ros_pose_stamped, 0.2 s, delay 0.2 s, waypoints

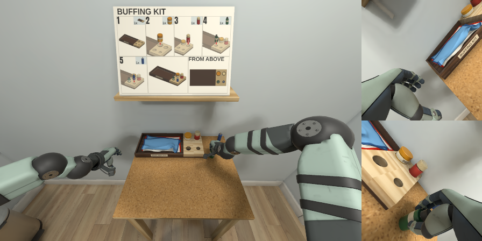R 587 -184 48, 13 0 -99, 99 0 13, 22, tips 13 20 104, 18 54 105, 3 56 106, -11 49 102. L 476 310 123, 18 -1 -98, -98 1 -18, 60, tips 13 -3 105, 18 -75 106, 3 -75 106, -11 -75 102. Base. Head 0 38. Camera 141 1 634, 79 0 -62, 0 -100 0
right_pose: {position: {x: 0.5871, y: -0.1839, z: 0.0482}, orientation: {x: 0.706, y: 0.705, z: 0.046, w: 0.049}}
right_gripper: {position: 0.0224}
right_thumb: {thumb_x: 0.0130, thumb_y: 0.0201, thumb_z: 0.1044}
right_index: {index_x: 0.0180, index_y: 0.0539, index_z: 0.1053}
right_middle: {middle_x: 0.0032, middle_y: 0.0562, middle_z: 0.1060}
right_ring: {ring_x: -0.0108, ring_y: 0.0488, ring_z: 0.1021}
left_pose: {position: {x: 0.4761, y: 0.3102, z: 0.1232}, orientation: {x: -0.700, y: 0.709, z: -0.067, w: 0.058}}
left_gripper: {position: 0.0596}
left_thumb: {thumb_x: 0.0126, thumb_y: -0.0031, thumb_z: 0.1047}
left_index: {index_x: 0.0178, index_y: -0.0754, index_z: 0.1056}
left_middle: {middle_x: 0.0034, middle_y: -0.0752, middle_z: 0.1057}
left_ring: {ring_x: -0.0110, ring_y: -0.0755, ring_z: 0.1025}
base: {forward: 0.0000, left: 0.0000, turn_left: 0.000}
head: {pan: 0.002, tilt: 0.664}

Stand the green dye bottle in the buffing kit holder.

right_pose: {position: {x: 0.5931, y: -0.1603, z: 0.0795}, orientation: {x: 0.706, y: 0.704, z: 0.047, w: 0.052}}
right_gripper: {position: 0.0079}
right_thumb: {thumb_x: 0.0135, thumb_y: 0.0337, thumb_z: 0.1013}
right_index: {index_x: 0.0174, index_y: 0.0474, index_z: 0.1033}
right_middle: {middle_x: 0.0037, middle_y: 0.0490, middle_z: 0.1038}
right_ring: {ring_x: -0.0108, ring_y: 0.0488, ring_z: 0.1022}
left_pose: {position: {x: 0.4761, y: 0.3107, z: 0.1230}, orientation: {x: -0.700, y: 0.709, z: -0.067, w: 0.058}}
left_gripper: {position: 0.0594}
left_thumb: {thumb_x: 0.0127, thumb_y: -0.0037, thumb_z: 0.1047}
left_index: {index_x: 0.0178, index_y: -0.0754, index_z: 0.1055}
left_middle: {middle_x: 0.0034, middle_y: -0.0747, middle_z: 0.1057}
left_ring: {ring_x: -0.0109, ring_y: -0.0750, ring_z: 0.1025}
base: {forward: 0.0008, left: 0.0001, turn_left: -0.001}
head: {pan: -0.001, tilt: 0.666}
